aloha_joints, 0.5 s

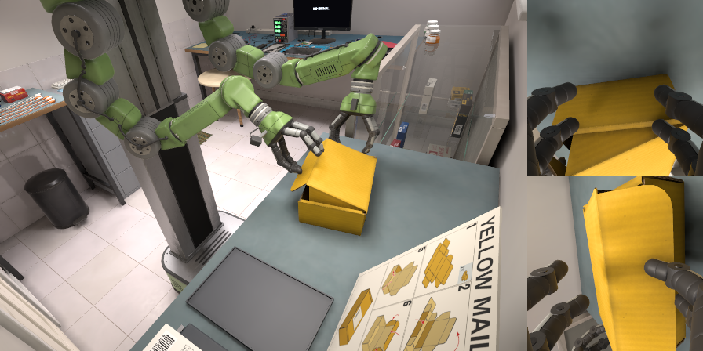R joints -30 -25 48 96 -1 -84 -129, 551 -44 126, 81 0 -59, -59 -2 -81, 68, tips 19 -50 147, 18 34 146, -18 65 146, -18 -34 147. L joints 3 18 44 47 75 -136 -125, 603 129 79, 3 -39 -92, 100 0 3, 69, tips 18 42 147, 18 -42 147, -18 -43 147, -18 45 147. Torso joints 726. Base. Camera 818 -584 544, -48 63 -61, 83 54 -10
[0.055, 0.313, 0.769, 0.821, 1.312, -2.378, -2.174, 0.55, 0.018, 0.042, 0.147, 0.018, -0.042, 0.147, -0.018, -0.043, 0.147, -0.018, 0.045, 0.147, -0.523, -0.437, 0.831, 1.682, -0.019, -1.472, -2.251, 0.54, 0.019, -0.050, 0.147, 0.018, 0.034, 0.146, -0.018, 0.065, 0.146, -0.018, -0.034, 0.147, 0.726, 0.000, 0.000, 0.000]

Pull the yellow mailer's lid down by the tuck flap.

[0.048, 0.336, 0.746, 0.791, 1.299, -2.383, -2.168, 0.55, 0.018, 0.043, 0.147, 0.018, -0.042, 0.147, -0.018, -0.043, 0.147, -0.018, 0.040, 0.148, -0.513, -0.438, 0.848, 1.658, 0.048, -1.524, -2.236, 0.48, 0.019, -0.050, 0.147, 0.018, 0.026, 0.147, -0.018, 0.062, 0.147, -0.018, -0.025, 0.147, 0.725, 0.000, 0.000, 0.000]
